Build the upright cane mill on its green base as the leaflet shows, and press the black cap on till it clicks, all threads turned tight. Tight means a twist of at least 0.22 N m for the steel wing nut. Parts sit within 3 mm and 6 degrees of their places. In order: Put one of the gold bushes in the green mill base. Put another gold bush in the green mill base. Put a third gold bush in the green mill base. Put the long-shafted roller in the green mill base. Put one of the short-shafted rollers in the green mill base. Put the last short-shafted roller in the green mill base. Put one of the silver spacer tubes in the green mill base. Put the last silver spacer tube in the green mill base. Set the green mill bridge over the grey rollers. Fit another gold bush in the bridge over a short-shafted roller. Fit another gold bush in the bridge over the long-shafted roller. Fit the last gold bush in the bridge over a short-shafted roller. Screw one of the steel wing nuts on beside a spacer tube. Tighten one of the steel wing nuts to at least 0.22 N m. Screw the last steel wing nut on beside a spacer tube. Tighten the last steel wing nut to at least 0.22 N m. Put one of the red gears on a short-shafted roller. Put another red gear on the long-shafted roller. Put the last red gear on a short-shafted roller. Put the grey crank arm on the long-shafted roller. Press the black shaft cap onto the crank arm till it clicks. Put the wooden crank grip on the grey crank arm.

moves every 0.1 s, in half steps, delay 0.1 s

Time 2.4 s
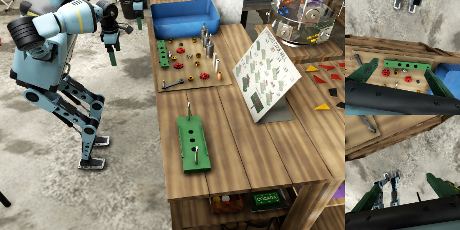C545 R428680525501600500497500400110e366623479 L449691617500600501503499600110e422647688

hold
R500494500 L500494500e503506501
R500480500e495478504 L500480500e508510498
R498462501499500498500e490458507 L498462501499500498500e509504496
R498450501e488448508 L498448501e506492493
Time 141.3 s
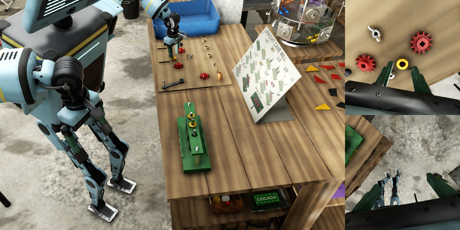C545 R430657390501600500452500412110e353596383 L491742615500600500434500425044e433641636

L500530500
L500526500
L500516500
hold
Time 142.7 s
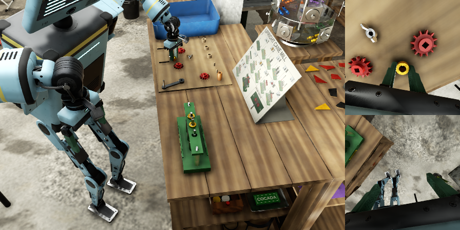C545 R430657390501600500452500412110e353596383 L491744614500600501434500425028e434641636

L516450420e514508498
L521460402
L521468398
L520470396
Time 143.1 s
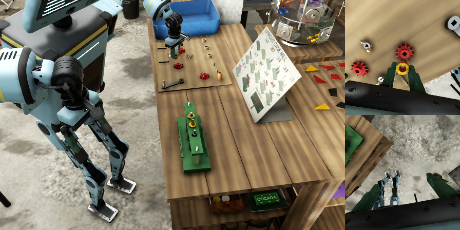C545 R430657390501600500452500412110e353596383 L495734596500600501434501425028e440644634

L517472395
L518472397
L517472395
L516472396498500501500
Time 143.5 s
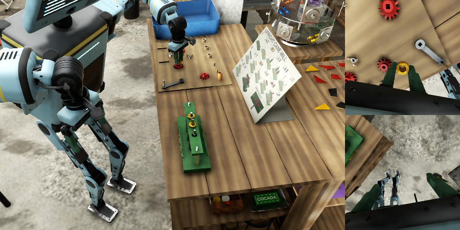C545 R430657390501600500452500412110e353595383 L499728574500600501434501425028e454650629

L516472396
L516472396
L513472395
L513472395e576526432
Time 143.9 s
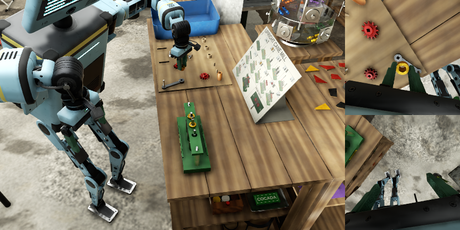C545 R430657390501600500452500412110e353595383 L502722552500600500434500425028e470657618

L513472395e575516423
L513472395
L511472396
L509472396
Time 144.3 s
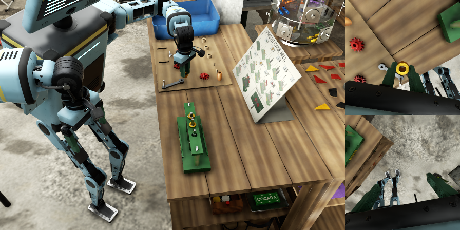C545 R430657390501600500452500412110e353596383 L505716529500600501434501425028e485661601

L508470395
L507472395
L508472395
L507472395
